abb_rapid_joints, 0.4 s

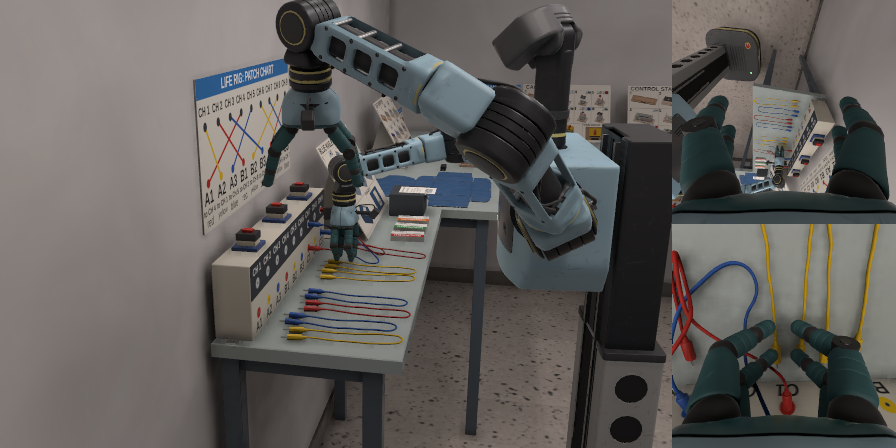R joints 86 74 -97 94 89 -80 -62, 461 -415 35, -2 0 -100, 13 99 0, 15, tips 19 -16 131, 19 15 131, -19 15 131, -19 -15 131. L joints 151 49 -122 82 -45 105 36, 439 273 404, 2 -20 -98, 100 8 0, 112, tips 19 66 131, 19 -66 131, -19 -66 131, -19 66 131. Torso joints 698. Base. Camera 289 1291 638, 11 -95 -29, -99 -11 -1
T_ROB_R: MoveAbsJ [86.0,73.7,-97.3,93.6,88.7,-80.0,-62.5], vmax, fine, tool0;
T_ROB_R: g_MoveTo 14.9;
T_ROB_R: Set_thumb [18.8,-16.3,131.1];
T_ROB_R: Set_index [18.6,14.8,130.9];
T_ROB_R: Set_middle [-18.6,15.2,131.0];
T_ROB_R: Set_ring [-18.6,-14.8,130.9];
T_ROB_L: MoveAbsJ [151.0,49.4,-122.4,82.1,-45.5,105.3,36.0], vmax, fine, tool0;
T_ROB_L: g_MoveTo 111.7;
T_ROB_L: Set_thumb [18.6,66.1,131.0];
T_ROB_L: Set_index [18.6,-66.1,131.1];
T_ROB_L: Set_middle [-18.6,-66.1,131.0];
T_ROB_L: Set_ring [-18.6,66.2,131.0];
Set_torso [698.1];
Set_base [0.0,0.0,0.0];

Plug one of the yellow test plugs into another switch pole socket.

T_ROB_R: MoveAbsJ [88.7,73.2,-101.0,90.8,89.8,-78.4,-65.0], vmax, fine, tool0;
T_ROB_R: g_MoveTo 20.8;
T_ROB_R: Set_thumb [18.9,-18.3,131.1];
T_ROB_R: Set_index [18.6,18.9,130.9];
T_ROB_R: Set_middle [-18.6,18.2,131.0];
T_ROB_R: Set_ring [-18.6,-19.8,130.9];
T_ROB_L: MoveAbsJ [151.1,49.3,-122.3,81.9,-45.4,105.5,35.9], vmax, fine, tool0;
Set_base [0.1,0.0,0.0];
